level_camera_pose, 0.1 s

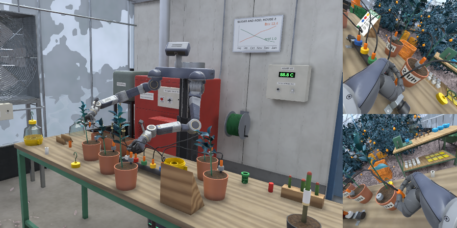R -548 430 1876, 49 54 -68, -81 0 -58, 2, tips 18 34 106, 18 58 108, 6 46 62, -10 44 56, -22 42 51. L -259 524 1629, -83 45 -32, -35 0 93, 0, tips 18 -39 106, 19 -52 108, 7 -44 67, -10 -40 59, -21 -40 53. Base. Camera 624, 0 18 98, 100 -3 0
R363607719549554432419500442002t500500500i500500500m500500500r500500500l500500500 L435631657417545468465500593000t500500500i500500500m500500500r500500500l500500500 B500500500

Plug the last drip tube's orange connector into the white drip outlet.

R363608719549554432419500442000t501510495i502488492m500500499r500500499 L435634658417546469464499593000t502484489i504517488m500500497r500499497l500499498
